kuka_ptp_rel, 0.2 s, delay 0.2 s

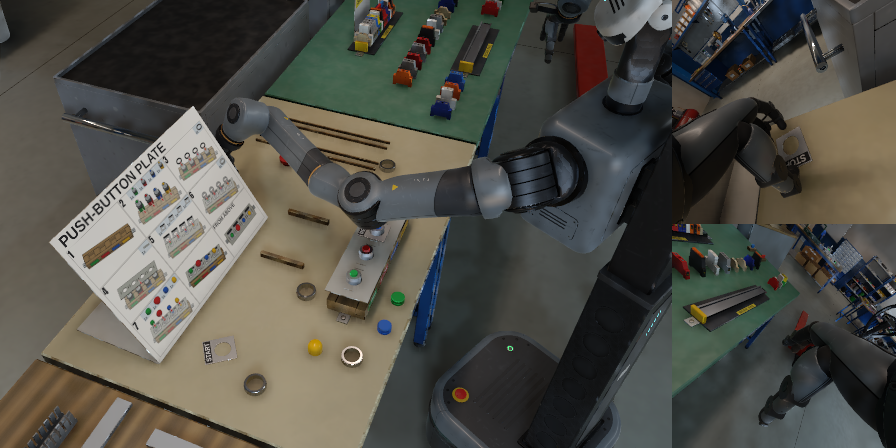R joints 75 120 -72 123 -106 77 -100, 442 -430 152, 0 0 -100, 58 -82 0, 96, tips 17 -13 122, 29 106 123, 6 107 125, -18 107 121. L joints 51 44 -34 54 28 -72 60, 740 465 17, 0 0 -100, -69 -73 0, 39, tips 17 -9 115, 27 -84 117, 6 -44 74, -13 -40 67. Torso joints 619. Base. Camera -302 1004 991, 53 -47 -71, -67 -74 0

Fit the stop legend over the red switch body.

R: PTP_REL {A1 -0.01, A2 -0.22, A3 0.01, A4 -0.13, A5 -0.06, A6 0.09, A7 0.03}
L: PTP_REL {A1 -0.04, A2 -0.26, A3 -0.14, A4 -0.60, A5 -0.07, A6 0.51, A7 -0.01}
L: GRIP(39.0)
